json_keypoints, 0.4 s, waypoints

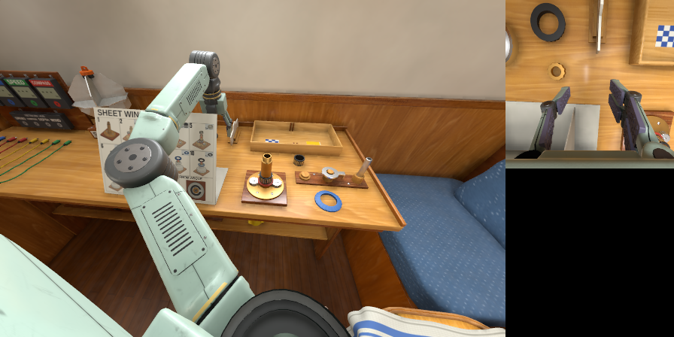R 735 420 990, 17 5 -98, 35 -94 1, 66. Base. Camera 231 36 1340, 67 31 -67, 42 -91 0
{"arm": {"points": [714.3, 414.2, 1107.7, 719.5, 460.6, 989.2, 749.5, 380.2, 990.1]}, "base": [0.0, 0.0, 0.000]}

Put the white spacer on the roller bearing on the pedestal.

{"arm": {"points": [710.2, 428.8, 1106.3, 718.2, 476.5, 988.3, 747.2, 395.7, 988.9]}}
